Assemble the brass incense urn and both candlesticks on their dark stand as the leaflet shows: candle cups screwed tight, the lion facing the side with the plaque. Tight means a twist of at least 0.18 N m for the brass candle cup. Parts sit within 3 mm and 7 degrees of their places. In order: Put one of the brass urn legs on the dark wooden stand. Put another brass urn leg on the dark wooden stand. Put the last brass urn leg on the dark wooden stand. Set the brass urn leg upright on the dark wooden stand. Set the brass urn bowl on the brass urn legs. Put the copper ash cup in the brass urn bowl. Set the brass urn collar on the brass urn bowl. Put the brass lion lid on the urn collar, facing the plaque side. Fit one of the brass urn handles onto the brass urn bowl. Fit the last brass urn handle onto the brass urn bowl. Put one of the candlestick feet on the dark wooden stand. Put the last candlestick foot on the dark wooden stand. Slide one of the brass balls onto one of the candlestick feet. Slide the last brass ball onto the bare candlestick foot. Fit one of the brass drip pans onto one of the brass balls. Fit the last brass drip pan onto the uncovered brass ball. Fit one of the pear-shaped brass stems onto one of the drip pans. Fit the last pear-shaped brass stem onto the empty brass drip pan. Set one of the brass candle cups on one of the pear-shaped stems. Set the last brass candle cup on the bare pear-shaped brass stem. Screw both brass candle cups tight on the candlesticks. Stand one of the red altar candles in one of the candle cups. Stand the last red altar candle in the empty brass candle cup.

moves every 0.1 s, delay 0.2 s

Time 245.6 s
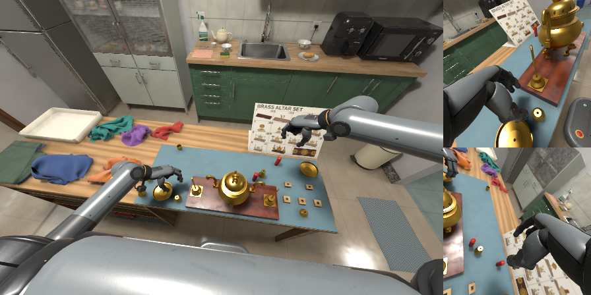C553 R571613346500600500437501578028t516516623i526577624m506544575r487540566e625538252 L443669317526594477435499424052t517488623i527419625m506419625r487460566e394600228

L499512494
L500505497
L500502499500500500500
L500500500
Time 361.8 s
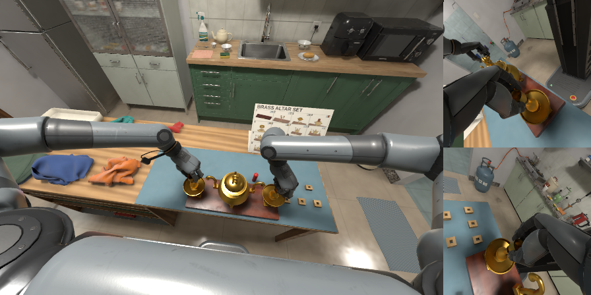C553 R559641308500600500523501403023t517526623i525564624m506566625r487540559e611555281 L468642318500600498426501568024t518472623i526430624m506433624r487459559e390550294

R499500499500553501500 L501500499499552500500t500489497m500505498r500499498e532509529
R499500499500553501500 L500500498500552501500
R499500499500552500500m500493498r500501499e519488468 L500500498501553501500
R499500499500552500500 L500500498500553501500
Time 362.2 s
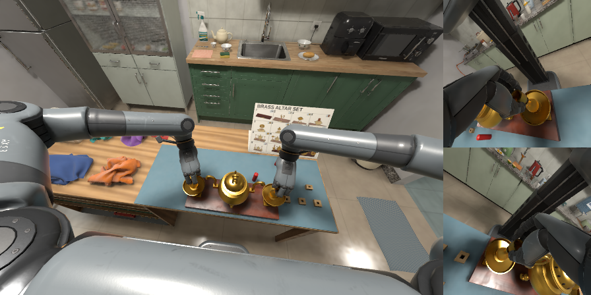C553 R558640307500600501446500416023t517526623i525564624m506566625r487541558e618551270 L468641318500600498497502600023t517472623i526431625m506434625r486458556e403553306

R498500500501553501500 L499500498500553500500e523500514
R498500500501552501500 L498500498500552500500
R498500500500547500500 L498500499501548501500
R499500501500543500500 L498500499501543500500e512495506
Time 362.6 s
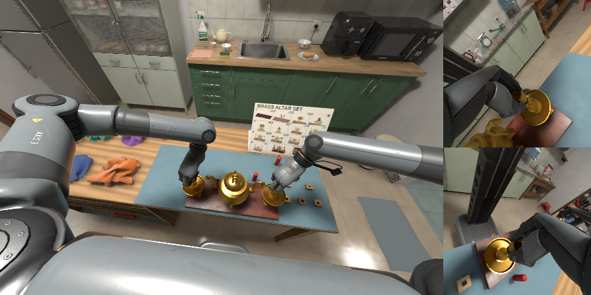C553 R558640307500600501402501480023t517525623i525564624m506566625r487542557e625545255 L468641318500600497569502572023t517472623i526431625m506434624r486458556e413554312

R498500501501535500500 L498500499501534500500
R498500500501518501500 L498500500501518500500
R499500500
hold
